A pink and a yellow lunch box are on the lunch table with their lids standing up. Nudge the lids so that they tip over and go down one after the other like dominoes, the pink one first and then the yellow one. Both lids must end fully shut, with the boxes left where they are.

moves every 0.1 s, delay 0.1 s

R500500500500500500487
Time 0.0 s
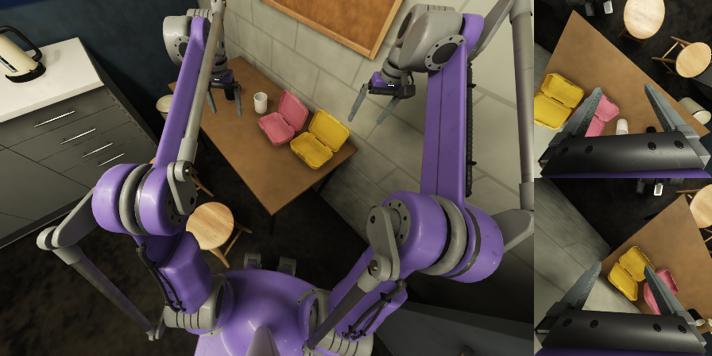C562 R580606359500600500401500513080e553560261 L465613376500600500401500513080e459560273

R498504508502500500500
R494510522505500501468
R491517535508500502500
R488521544511500503475
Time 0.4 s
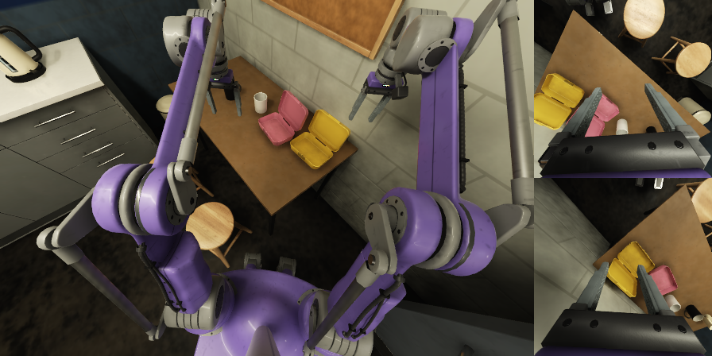C562 R577610367499600507401498513048e553562265 L465613376500600500401500513080e459560273

R487523548512500503500
R487523549513500503476
R487523549513500503500
R486523549513500503486
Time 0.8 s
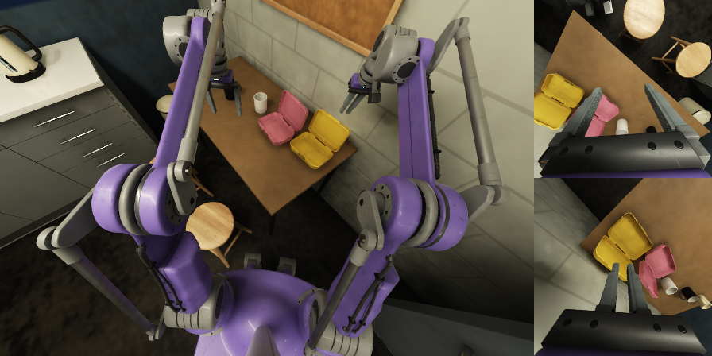C562 R572620388494597524401491512010e553567272 L465613376500600500401500513080e459560273

R486523549513500502500
R487523549512500502500
R487522549512500503500
R488523548513500503500
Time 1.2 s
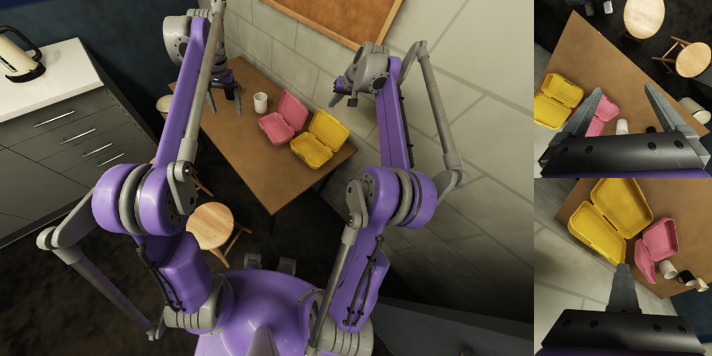C562 R567629407491592539401486510000e553572279 L465613376500600500401500513080e459560273

R487523548513500503500
R487522548512500503500
R487522548512500502500
R487523548512500502500
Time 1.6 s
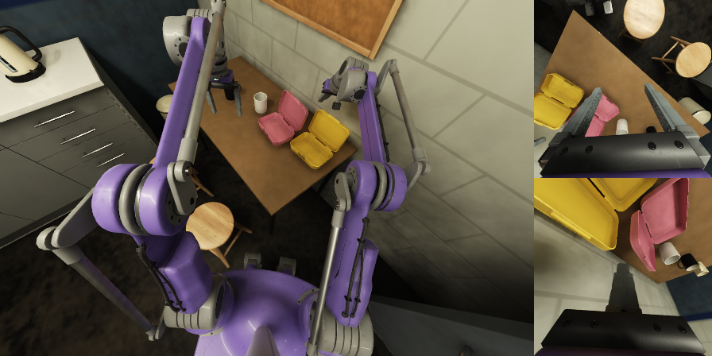C562 R561639428488583555402481507000e553583289 L465613376500600500401500513080e459560273

R488521543512500503500
R490517536510500502500
R494511524506500501500
R497504510503500501500
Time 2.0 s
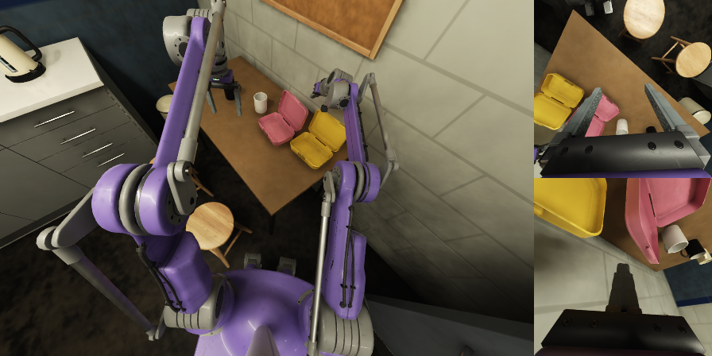C562 R556647445485573567403477504000e553598299 L465613376500600500401500513080e459560273

R500500502
hold
hold
R501508500
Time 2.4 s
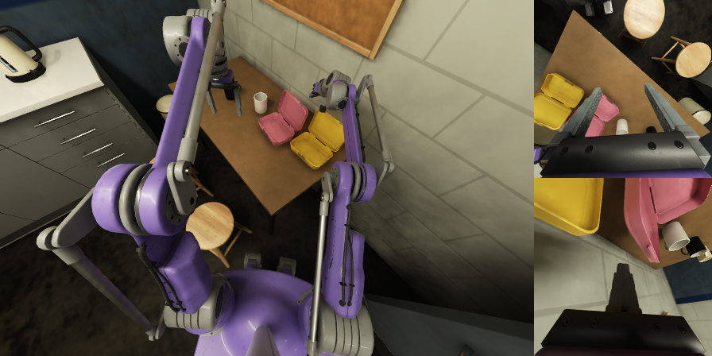C562 R556648447485572568403476504000e553601301 L465613376500600500401500513080e459560273

R501520500
R501529500
R501533501
R497528499
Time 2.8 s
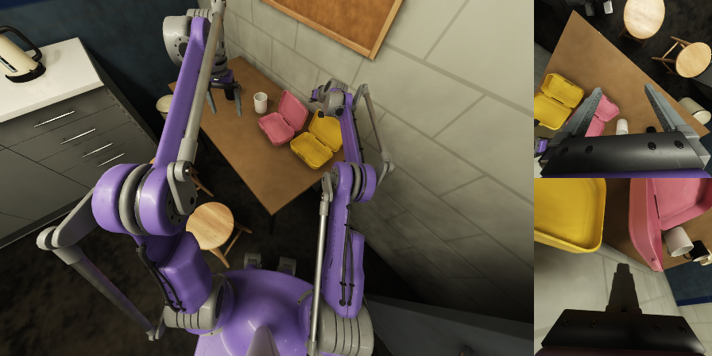C562 R556659447485572568403476504000e553602302 L465613376500600500401500513080e459560273

R492518495
R486504492
R483493490
R479488488
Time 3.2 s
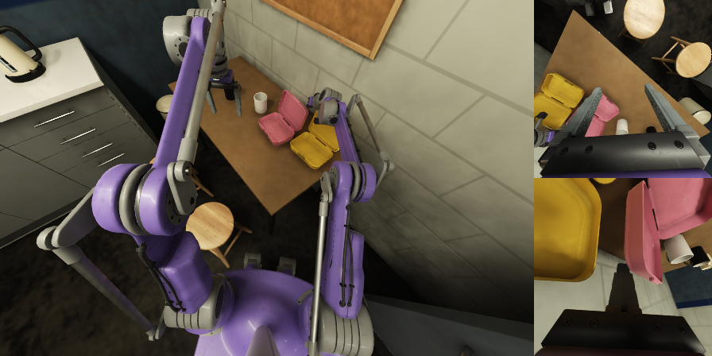C562 R552663444485572568403476504000e552599300 L465613376500600500401500513080e459560273

R476489486
R475492485
R473496485
R473501485
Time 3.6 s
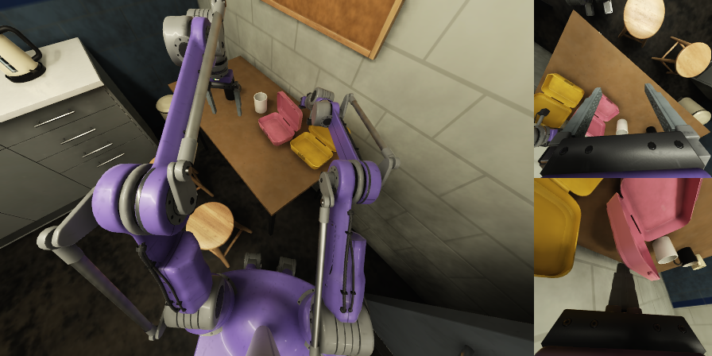C562 R542658438485572568403476504000e548590295 L465613376500600500401500513080e459560273

R473504484
R475505485
R476506486
R483505490
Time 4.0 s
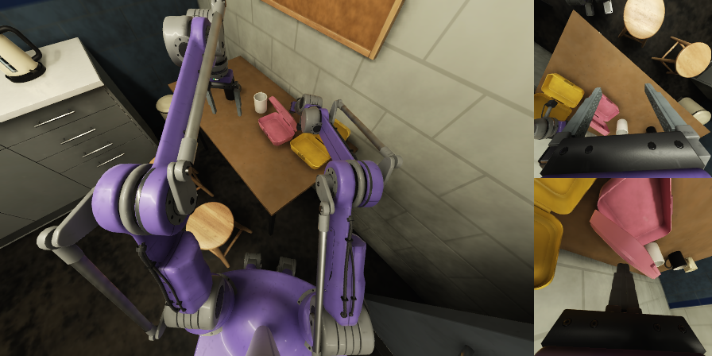C562 R531660432485572568403476504000e544584291 L465613376500600500401500513080e459560273

hold
hold
hold
hold
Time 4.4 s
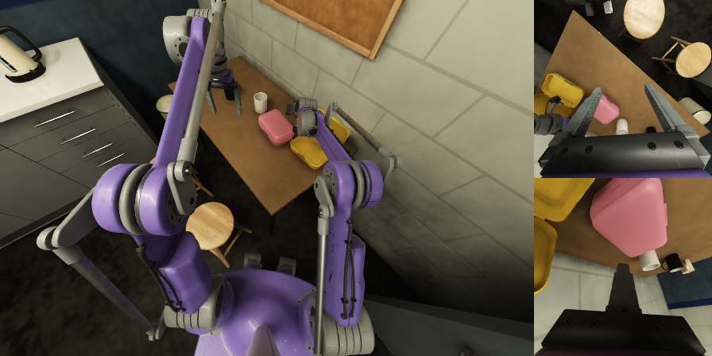C562 R528661430485572568403476504000e542582290 L465613376500600500401500513080e459560273

R510494498499500499500
R523488496498500499500
R535484494497500499500
R542484492496500499500
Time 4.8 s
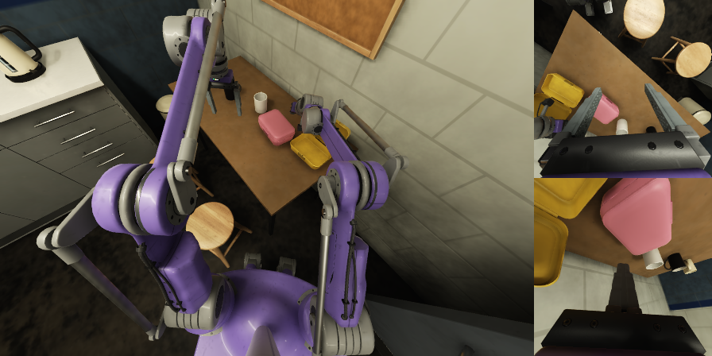C562 R534658429486573566403477504000e544581289 L465613376500600500401500513080e459560273

R546486492496500499500
R547488492496500500500
R547490492496500499500
R548491492497500499500
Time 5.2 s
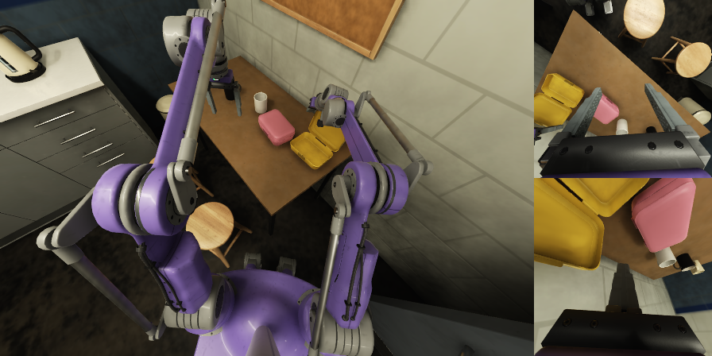C562 R556651425487578561402479506000e552579286 L465613376500600500401500513080e459560273

R548493492497500499500
R548495491496500499500
R548496491496501499500
R548496492496501499500
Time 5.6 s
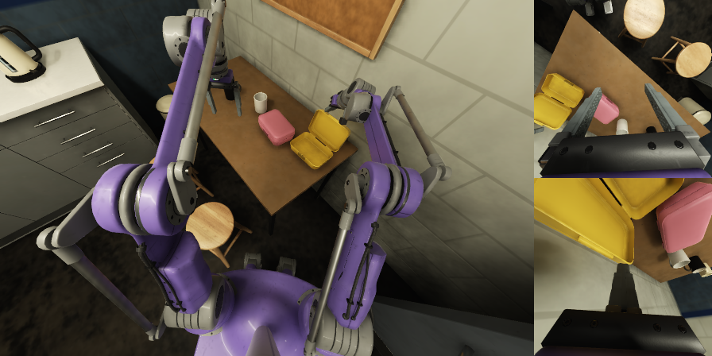C562 R575649422488581558402480507000e557579286 L465613376500600500401500513080e459560273

R548497492496500499500
R547499492497500499500
R541499493497500499500
R532499494
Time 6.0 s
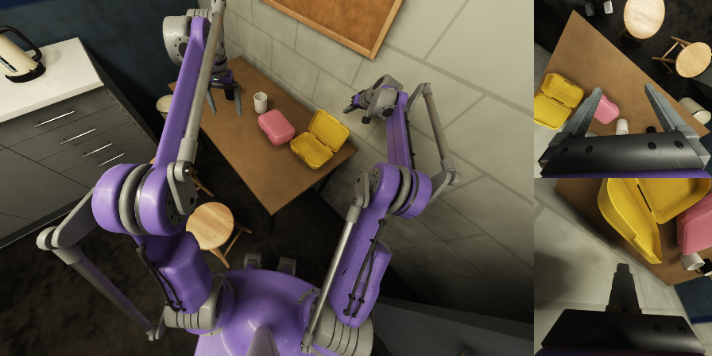C562 R595648418489584553402482508000e565583287 L465613376500600500401500513080e459560273

R517500497499500499500
R506500499
hold
hold
R500513501
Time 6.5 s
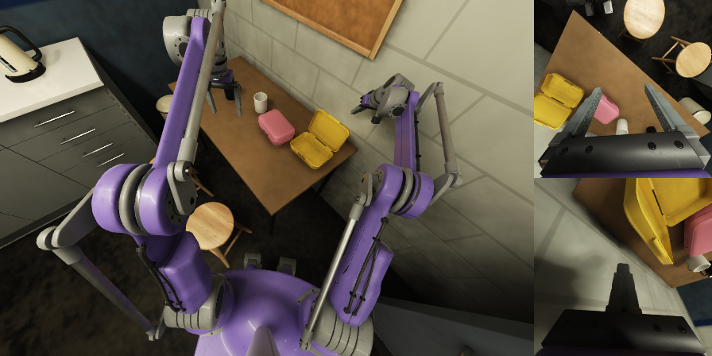C562 R602648417490585552402483508000e568586288 L465613376500600500401500513080e459560273

R500526501
R500534501
R500536501499500501500
R498535500
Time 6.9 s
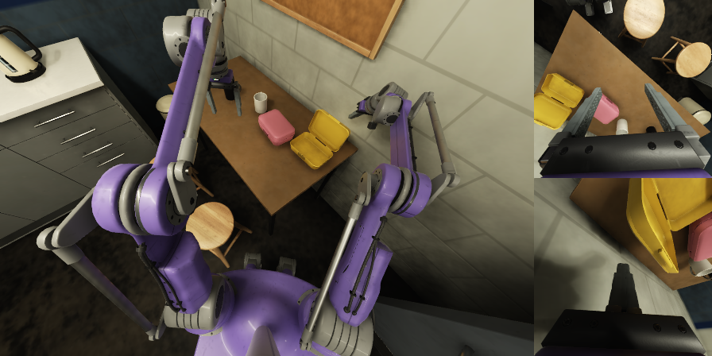C562 R602657417490585552402483508000e569588289 L465613376500600500401500513080e459560273

R496530498
R490515493
R486500488
R484490486
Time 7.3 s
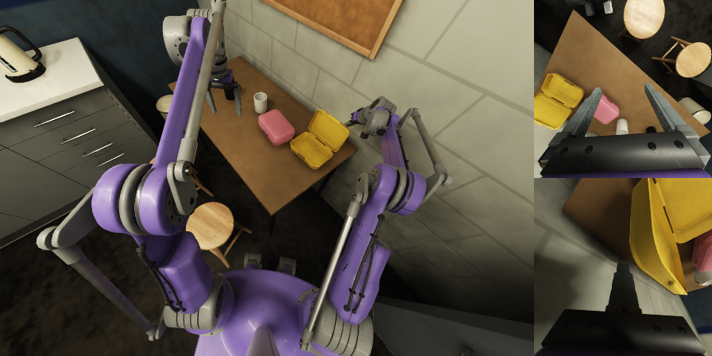C562 R599668415489585552402482508000e567587289 L465613376500600500401500513080e459560273

R483486486500500500500
R481485486
R479487484
R477489482
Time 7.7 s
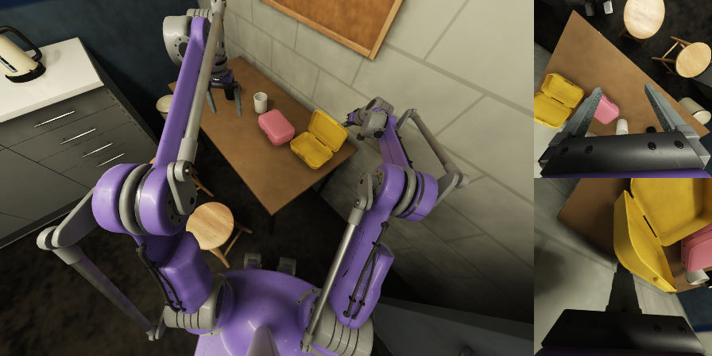C562 R591663409489585552402482508000e563578283 L465613376500600500401500513080e459560273

R476492481
R476497480
R475501480
R476503481
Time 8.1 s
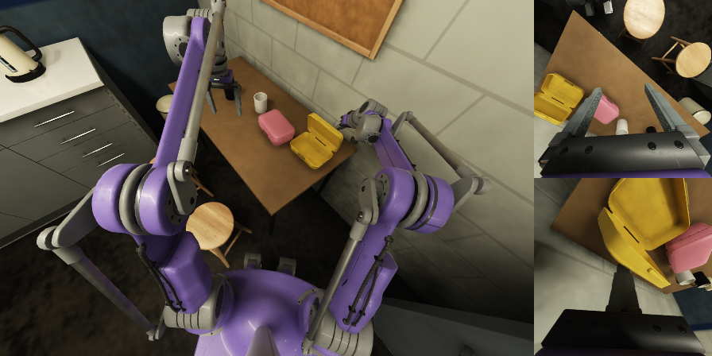C562 R582660402489585552402482508000e559571277 L465613376500600500401500513080e459560273

R476503481
R478496479
R482485478500500500540
R488471478500500500540
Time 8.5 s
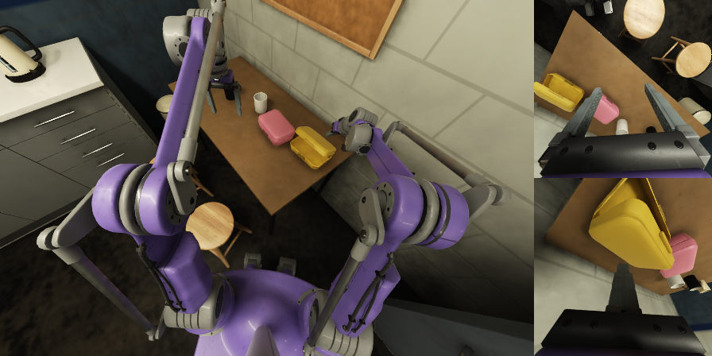C562 R572660393489585552402482508000e554565270 L465613376500600500401500513080e459560273

R493462478500500500540
R497463481499500500540
R499470486500500500540
R500483493500500501540
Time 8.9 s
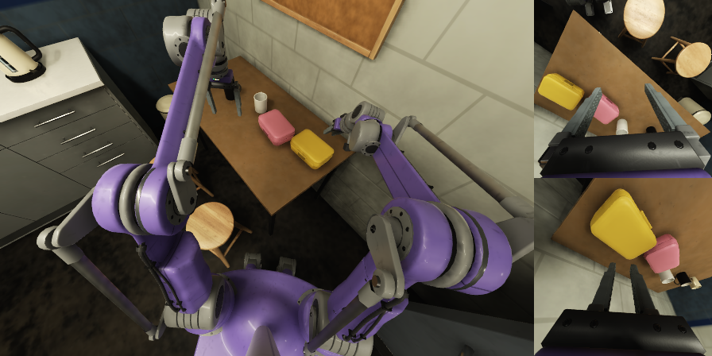C562 R568644383489585551402483509041e550557255 L465613376500600500401500513080e459560273

R500495498500500501532
R500500501
hold
hold
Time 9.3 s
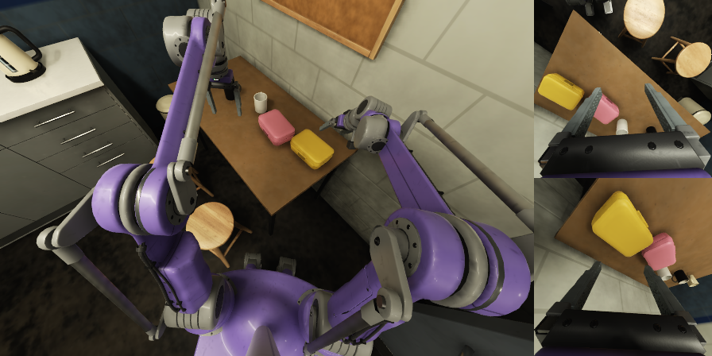C562 R568642382489585552402482509080e550557254 L465613376500600500401500513080e459560273

hold
hold
hold
hold
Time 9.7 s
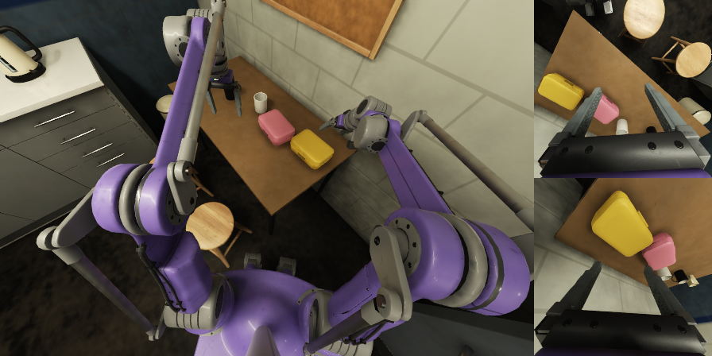C562 R568642382489585552402482509080e550557254 L465613376500600500401500513080e459560273

hold
hold
hold
hold
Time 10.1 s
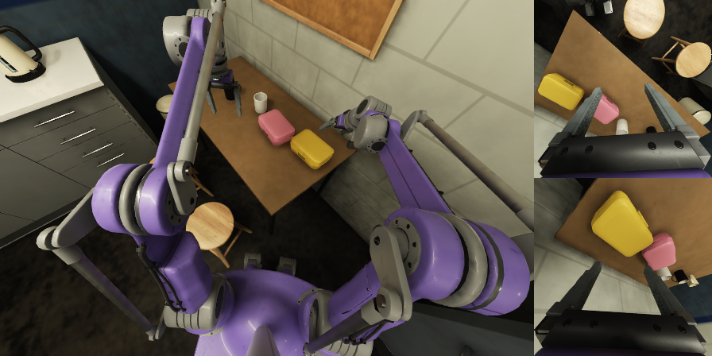C562 R568642382489585552402482509080e550557254 L465613376500600500401500513080e459560273

done
